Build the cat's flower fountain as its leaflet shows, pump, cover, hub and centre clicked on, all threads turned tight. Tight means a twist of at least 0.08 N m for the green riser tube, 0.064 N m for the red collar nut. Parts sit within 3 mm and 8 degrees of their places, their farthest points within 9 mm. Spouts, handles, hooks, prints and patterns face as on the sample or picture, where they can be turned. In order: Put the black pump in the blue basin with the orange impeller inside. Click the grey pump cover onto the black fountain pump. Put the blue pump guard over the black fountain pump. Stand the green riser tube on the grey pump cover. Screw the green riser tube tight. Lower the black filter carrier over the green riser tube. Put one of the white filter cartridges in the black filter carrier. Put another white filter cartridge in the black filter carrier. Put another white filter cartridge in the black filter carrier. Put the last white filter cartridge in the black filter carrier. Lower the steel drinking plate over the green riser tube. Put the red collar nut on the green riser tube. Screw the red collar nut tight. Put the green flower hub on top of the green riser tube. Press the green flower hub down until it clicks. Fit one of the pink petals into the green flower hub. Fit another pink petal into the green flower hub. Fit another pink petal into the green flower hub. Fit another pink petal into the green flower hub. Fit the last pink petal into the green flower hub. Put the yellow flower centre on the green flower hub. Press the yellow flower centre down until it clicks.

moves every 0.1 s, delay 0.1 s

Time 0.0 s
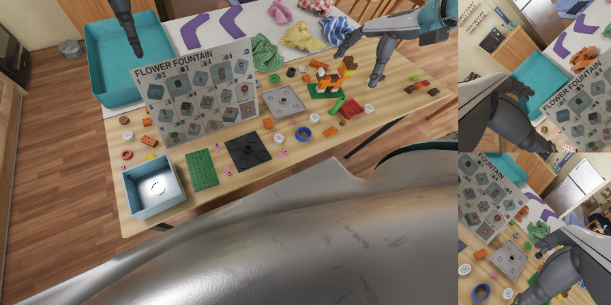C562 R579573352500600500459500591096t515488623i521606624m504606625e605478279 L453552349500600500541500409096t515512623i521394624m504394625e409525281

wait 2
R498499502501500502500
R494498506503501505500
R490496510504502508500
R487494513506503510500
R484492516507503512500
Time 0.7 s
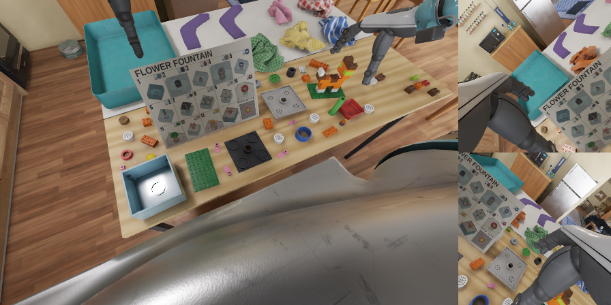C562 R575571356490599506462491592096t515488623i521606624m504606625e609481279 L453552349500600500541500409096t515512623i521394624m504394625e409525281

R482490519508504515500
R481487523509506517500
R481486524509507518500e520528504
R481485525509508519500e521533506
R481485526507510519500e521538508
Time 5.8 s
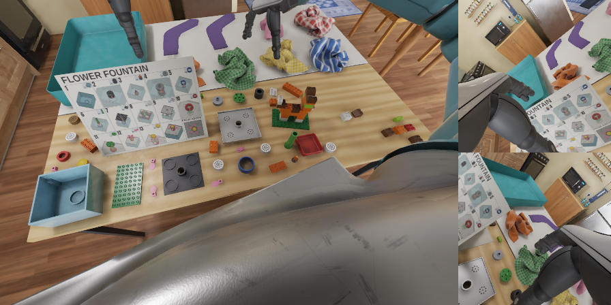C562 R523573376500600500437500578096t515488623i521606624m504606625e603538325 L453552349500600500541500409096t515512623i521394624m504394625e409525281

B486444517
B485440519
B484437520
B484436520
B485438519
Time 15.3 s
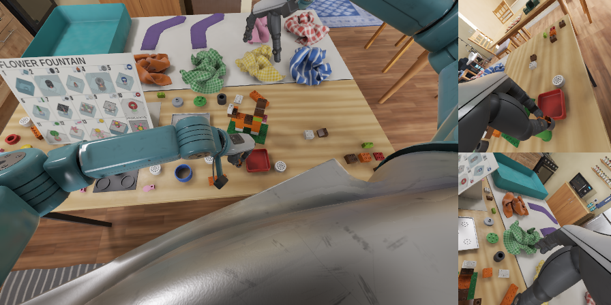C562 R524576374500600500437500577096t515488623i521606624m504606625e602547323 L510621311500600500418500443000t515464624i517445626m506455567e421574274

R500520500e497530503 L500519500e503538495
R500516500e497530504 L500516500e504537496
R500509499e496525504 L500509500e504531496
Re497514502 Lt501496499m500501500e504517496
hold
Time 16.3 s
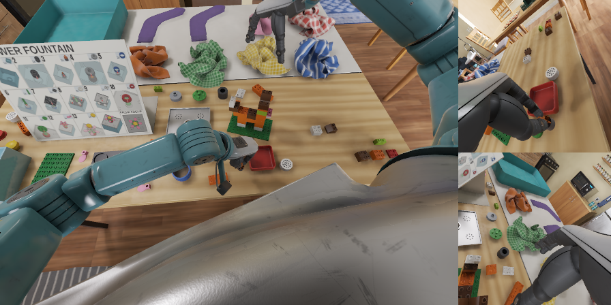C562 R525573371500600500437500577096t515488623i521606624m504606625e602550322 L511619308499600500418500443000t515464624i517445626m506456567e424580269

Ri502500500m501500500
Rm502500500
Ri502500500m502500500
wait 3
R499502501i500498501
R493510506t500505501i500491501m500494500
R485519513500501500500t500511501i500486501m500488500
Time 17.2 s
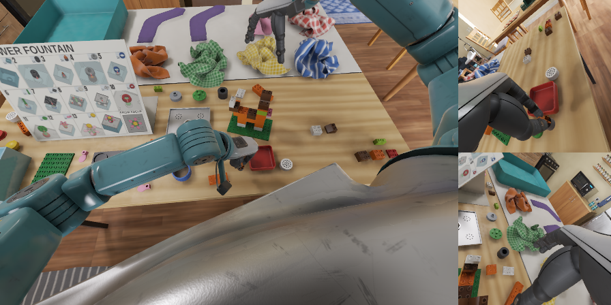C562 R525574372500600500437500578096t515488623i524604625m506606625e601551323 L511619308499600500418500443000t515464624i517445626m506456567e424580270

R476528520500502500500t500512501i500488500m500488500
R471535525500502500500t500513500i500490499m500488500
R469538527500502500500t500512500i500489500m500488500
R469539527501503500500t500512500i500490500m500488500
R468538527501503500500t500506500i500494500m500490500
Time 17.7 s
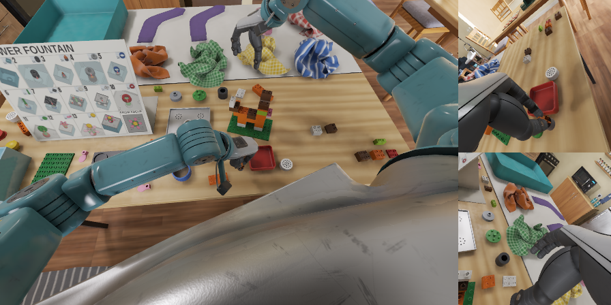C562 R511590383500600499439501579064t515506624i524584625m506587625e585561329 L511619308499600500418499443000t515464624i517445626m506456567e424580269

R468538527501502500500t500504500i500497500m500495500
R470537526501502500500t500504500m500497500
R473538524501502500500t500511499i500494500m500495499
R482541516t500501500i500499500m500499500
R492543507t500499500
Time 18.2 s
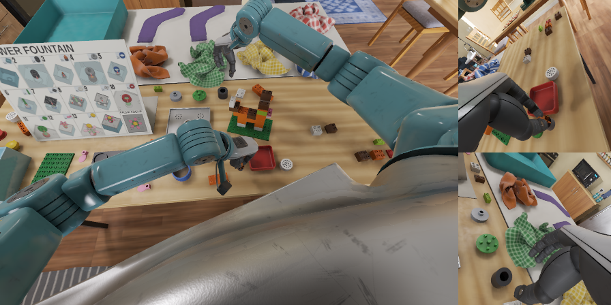C562 R496610396500600499442501582046t515517624i524577625m506578625e565568331 L511619308499600500418500443000t515464624i517445626m506456567e424580269

R499541502t500497500
R500533501t500499500
R500520500 Lt502496499
hold
R500501500
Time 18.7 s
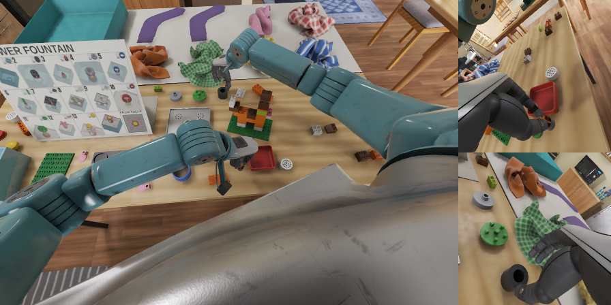C562 R495627397500600500443501582049t515514624i524579625m506579625e562572328 L511619308500600500418500443000t516464624i517445626m506456567e424580269

hold
R500501500
R499508499500501500500
R499515498
R500519499
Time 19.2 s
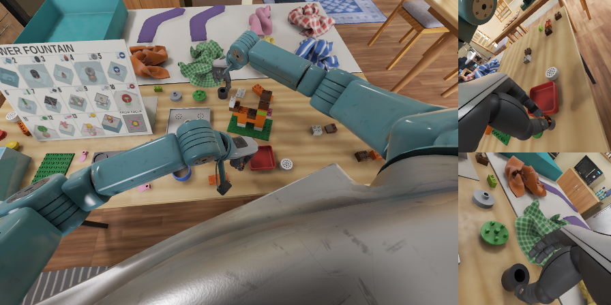C562 R495629397500600499443501582049t515514624i524579625m506579625e561574328 L511619308500600500418500443000t517464624i517445626m506456567e424580269

R500518500
R500512500
hold
hold
R500500500
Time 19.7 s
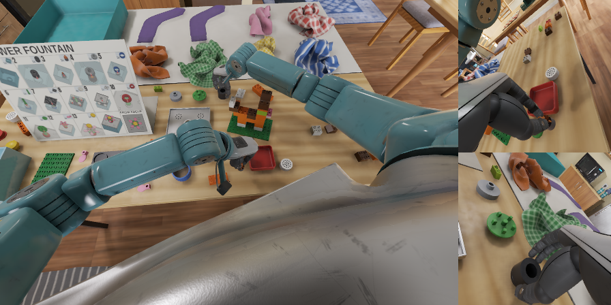C562 R495635397500600500443500582049t515514624i524579625m506579625e560575327 L511619308500600500418500443000t517464624i517445626m506456567e424580269

Rt500503500i500497500m500497500
Rt500505500i500495500m500495500 Lt499496499
R500501500t500505500i500495500
Rt500504500i500495500m500495500
Rt500504500i500495500m500495500
Rt500504500i500495500m500495500
Rt499500500i500499500m500495500
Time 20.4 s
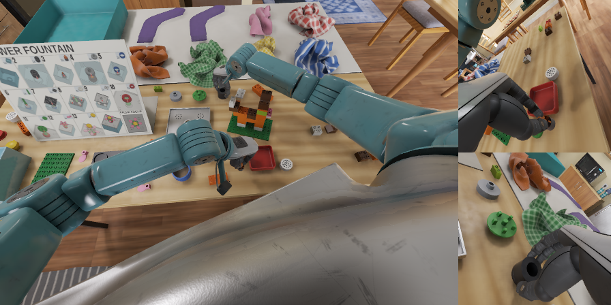C562 R495635397500600500443500582037t515520624i524572625m506572625e559575327 L511619308500600500418500443000t516464624i517445626m506456567e424580269

Rt500507499i499496499m500496499
R500498500t502527493i498487497m500488496
R500487500t505542483i498479493m500482491e506494504
R500473500t504535487i498483495m500484493e510489506
R499462499t503535488i498482495m499482493
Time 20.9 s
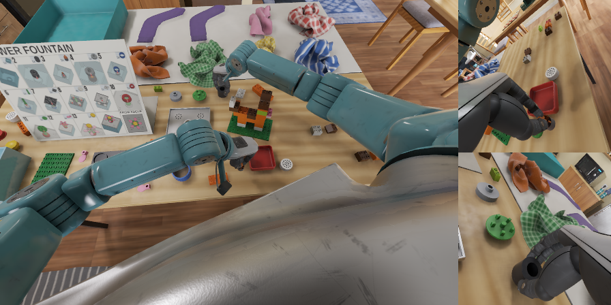C562 R495630397500600500443500582031t515523624i525569625m507570625e562573328 L511619308500600500418500443000t516464624i517445626m506456567e424580269

R496458495t504537486i497480494m499480492
R489466484t504541483i497478493m499478491
R481476474t505546479i496476492m499477490
R475483464t506547477i496476491m498476489
R471485458
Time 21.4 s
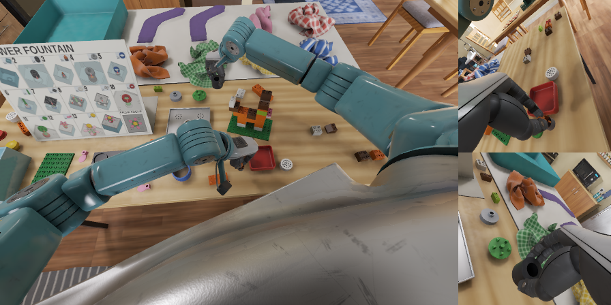C562 R488614386500600500443500582031t515523624i523569625m505569625e564571329 L511619308500600500418500443000t516464624i517445626m506456567e424580269

R469486456
R468487456
R469487456e482503499
R469486456e479502499
R469486457e475502498 L500500500
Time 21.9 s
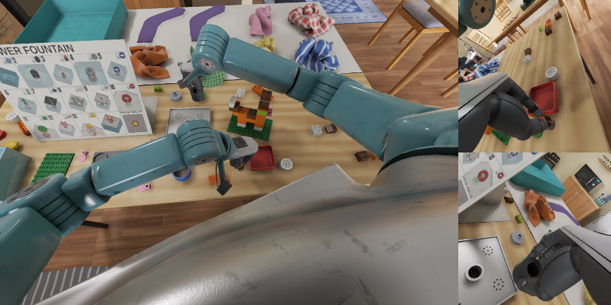C562 R471607363500600500443500582030t516523624i523569625m503569625e556573328 L511619308499600500418499443000t516464624i517445626m506456567e424580269

R470486458t504546478i498475491e472502497
R474488464e474501496
R480491472e479500497
R489496484
hold
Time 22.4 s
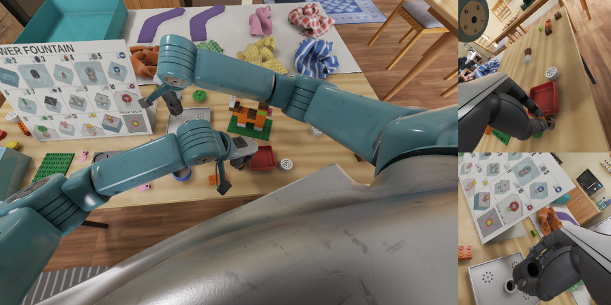C562 R460602347500600500443500582030t516523624i524569625m503569625e544574326 L511619308499600500418500443000t516464624i517445626m506456567e424580269

R500499500
hold
B500501500
B502504500
B504511500
Rt503546478 B507519500
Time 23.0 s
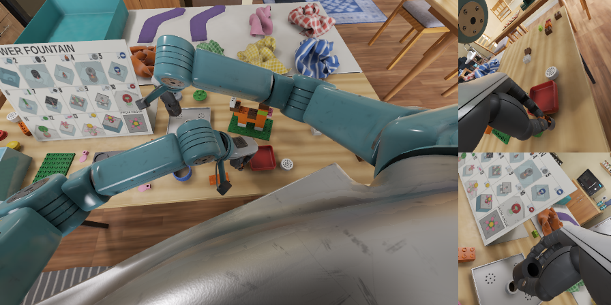C562 R459601347500600500443500582030t516523624i524569625m503569625e543574326 L511619308499600500418499443000t516464624i517445626m506456567e423580269

B510527501
B513535501
B515542501
B517547500
B520552501
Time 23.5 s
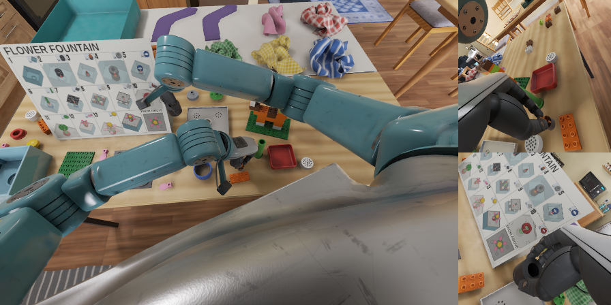C562 R460601347500600500443500582030t514524624i524568625m503569625e544574326 L511619308499600500418499443000t516464624i517445626m506456567e424580269

B521557501
B522560501
B523563501
B524565501
B525566501
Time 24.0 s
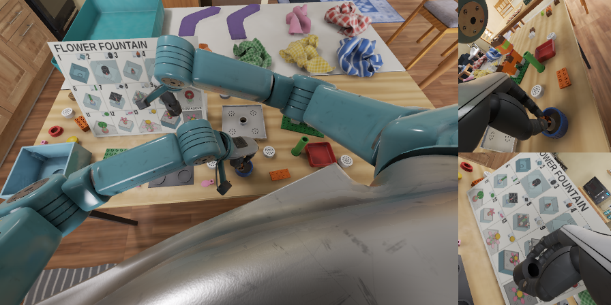C562 R459601347500600500443500582030t514524624i524568625m503569625e544574326 L511619308499600500418499443000t516464624i517445626m506456567e424580269

B525565501
B524564501
B522562501
B521559501
B520555501
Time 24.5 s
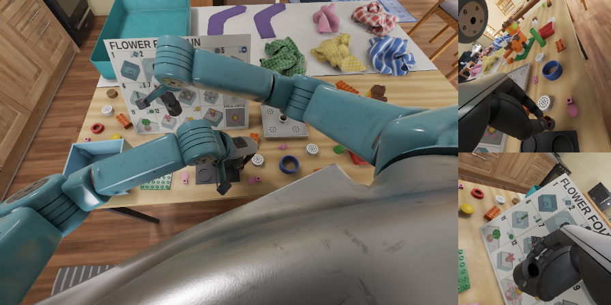C562 R460601347500600500443500582030t514524624i524568625m503569625e544574327 L511619308500600500418500443000t516464624i517445626m506456567e424580270

B519550501
B517544501
B514537501
B511531501
B509524500
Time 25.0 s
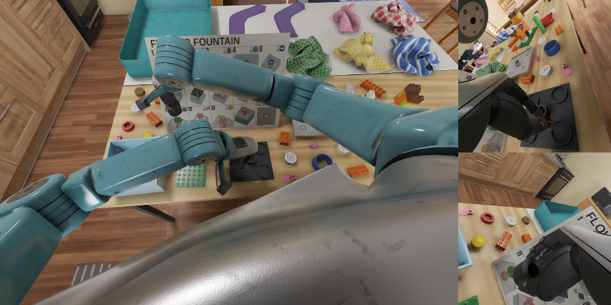C562 R460601347500600500443500582030t514524624i524568625m503569625e544574326 L511619308500600500418500443000t516464624i517445626m506456567e424580269

B506516500
B503508500
hold
hold
hold
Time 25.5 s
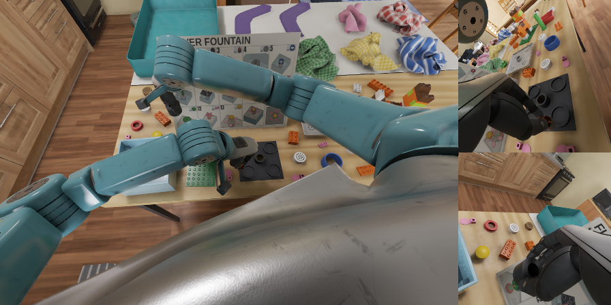C562 R460601347500600500443500582030t514524624i524568625m503569625e544574326 L511619308500600500418500443000t516464624i517445626m506456567e424580269

hold
L498499499
L487497496500499500500
Rt503546478i497475491m503476489 L473494493500497500500
L460490489500495500500
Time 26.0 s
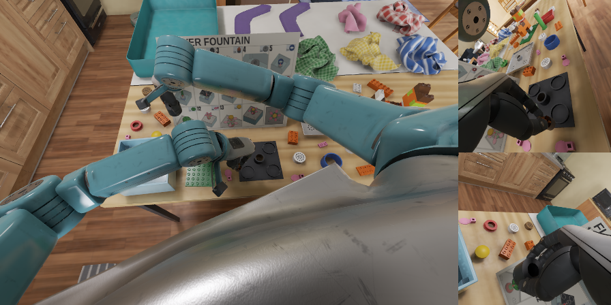C562 R460601347500600500443500582030t514523624i524568625m504569625e544574326 L505618307499600500419500441000t516464624i517445626m506456567e419580267

L452488486500495500500
Rt508545479m497476490 L448487485500495500500t500495498
L447487485500494500500t500494498i500506498
Rt517544480m495474489 L446487485499494500500t501493498i501507498m500499498
L447488485499495500500t501492498i501508497
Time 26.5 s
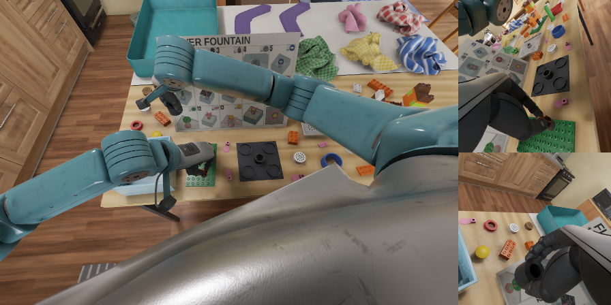C562 R460601347500600500443500582029t504525623i526566625m508572626e544574326 L479611299500600500426500433000t516464624i516445626m506456566e396575252

Rt518544479i495477491m497473488 L448488486500495501500t501491498i502509497m500500497
L449490486500494501500t501491497i502510496m500500498e466475460
L449493486499494500500
R499500498 L448498486499495500500t501492497i501508497
R492504489 L447500485500495500500t500496499i500505499
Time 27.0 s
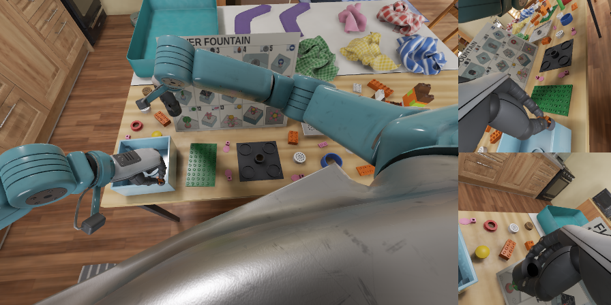C562 R459601346500600500443500582030t516523624i525567625m504568625e544574326 L451607291500600500432500426000t516463624i517446626m506455563e378562228

R484508477 L445501485500494500500t500497499i499504499m500500501
R476512466 L445503484499494500500m500500502
R471515459 L445505485499494501500
R469516456500501500500t505547477i495474489m501477489 L445506485500494501500i501504498m500501502
R470517456 L445507485500494500500
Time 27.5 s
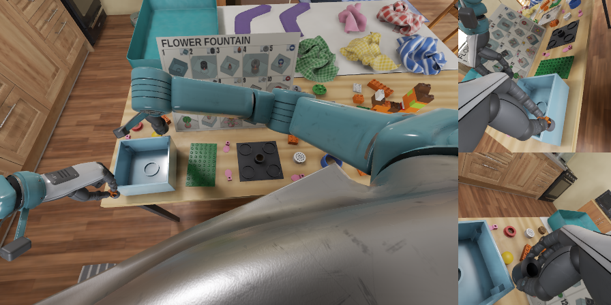C562 R447608329500600500444500583030t517523624i524568625m504568625e531579319 L422608283500600500441500419000t516464624i516445626m506456565e373547203

R472521460e473505480 L446508484500494500500
R476527466i498474490e478498488 L446509485500494500500
R484529477e486493497 L446509485500494501500
R491528487e492493502 L446509485500494501500
R497517496t503547477e497495502 L446508485500495501500
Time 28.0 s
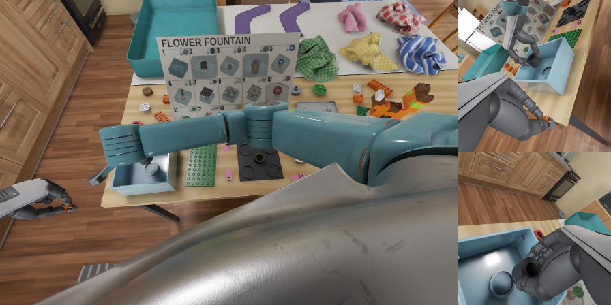C562 R436621314500600500444500583030t518523624i525568625m504568625e521578314 L394613275499600500450500413000t516464624i516445625m506456566e375537190

R499506499e500498501 L448508485499495500500t500495499
R500500500 L456507487499495500500t501494498i501506498
L466506490500496500500t501493498i501507498m500499499
L481503495t501494498i501506498m500499498
L493501498t500497499i500504499m500500499
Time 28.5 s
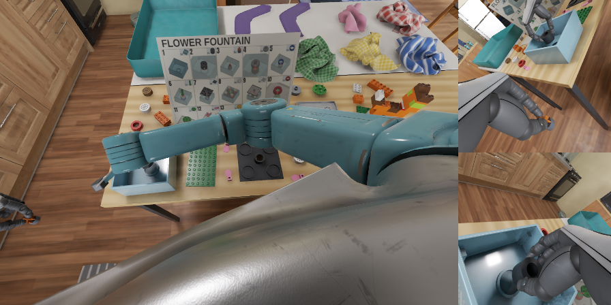C562 R436623313500600500444500583030t517523624i525568625m504568625e521578314 L373616270500600500457500410000t516463624i517445625m506455565e376535188

Lm500500501
hold
Lt500496499
hold
R501503498
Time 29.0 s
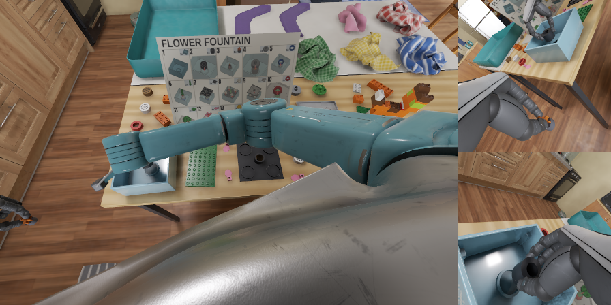C562 R436623313500600500444500583030t517523624i525568625m504568625e521578314 L373616269500600500457499410000t516464624i516445626m506455566e376535188

R501508495499500502500e502498504
R501512494498500502500t503546477i495474489e503497505
R501513497
R500513500497500498500
R499511502492500495500e495497499
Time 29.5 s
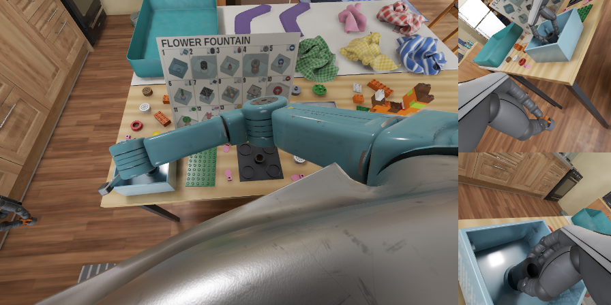C562 R437629312499600497444502583030t515523624i523568625m504568625e521578314 L373616269500600500457499410000t515464624i516445626m506455566e376535188

R498507502491500495500i497475490m501477489e494493502
R499504501495500497500e496495502
R500503501
R499501502
R499501502501500501500
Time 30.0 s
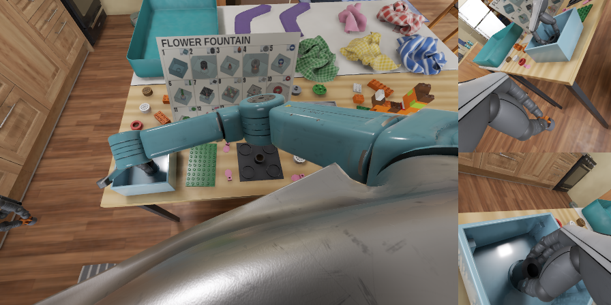C562 R436631312504599489444512582030t515522624i524567625m505568625e520576314 L373616269500600500457499410000t515464624i516445626m506455566e376535188

R499501501502500502500m500478490
R501502499504500503500
R501502499505500503500
R501502498505500503500
R502502498504500503500
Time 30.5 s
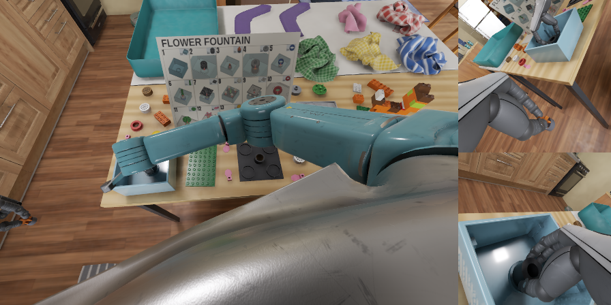C562 R436632312500600495444504583030t514522624i524567625m506569625e521577314 L373616269500600500457499410000t515464624i516445626m506455566e376535188

R502502498503500502500
hold
hold
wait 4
R501500501
hold
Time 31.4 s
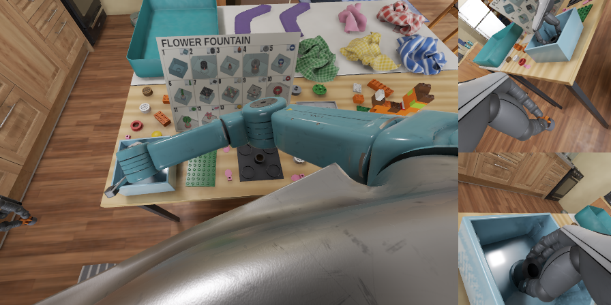C562 R437633311498600498444501583030t514523624i524567625m506569625e522578314 L373616269500600500457499410000t515464624i516445626m506455566e376535188

hold
R501503500t507547478
R501507500
R501510500
R502513500
